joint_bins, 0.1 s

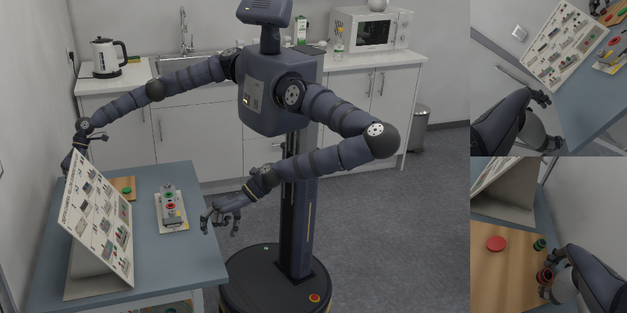R joints 70 30 -84 32 -65 47 125, 715 -308 37, 0 0 -100, 77 64 0, 39, tips 15 20 124, 24 74 126, 6 74 125, -10 41 66, -22 39 59. L joints 21 91 -56 133 1 -34 69, 439 329 122, 34 10 -94, -89 36 -29, 66, tips 15 -6 125, 24 -87 125, 7 -87 125, -10 -40 66, -21 -39 59. Torso joints 744. Base. Camera 873 1213 897, -43 -77 -48, -87 50 -2

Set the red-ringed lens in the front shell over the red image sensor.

128 128 128 128 128 128 128 98 128 130 128 128 126 128 128 126 128 128 128 128 128 128 128 128 128 128 128 128 128 128 175 128 128 128 128 128 128 128 128 128 128 128 128 128 128 128 128 128 128 128
